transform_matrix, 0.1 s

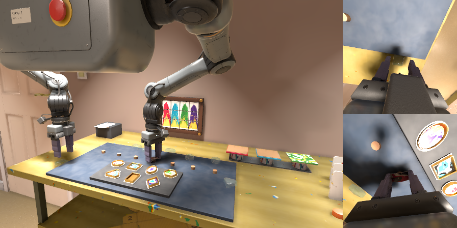R 371 -7 33, 0 0 -100, -91 40 0, 45. L 221 338 63, 0 0 -100, -100 0 0, 51. Base. Camera -350 -341 387, 92 33 -20, 34 -94 2
right matrix: -0.404 -0.915 0.001 0.371 -0.915 0.404 0.000 -0.007 -0.001 -0.001 -1.000 0.033; gripper: 0.045
left matrix: 0.005 -1.000 -0.002 0.221 -1.000 -0.005 -0.001 0.338 0.001 0.002 -1.000 0.063; gripper: 0.051
base: 0.000 0.000 0.000

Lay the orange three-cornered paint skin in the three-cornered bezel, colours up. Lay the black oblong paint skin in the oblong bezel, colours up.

right matrix: -0.401 -0.916 0.002 0.371 -0.916 0.401 0.000 -0.007 -0.001 -0.002 -1.000 0.032
left matrix: 0.002 -1.000 0.000 0.222 -1.000 -0.002 -0.001 0.358 0.001 0.000 -1.000 0.047
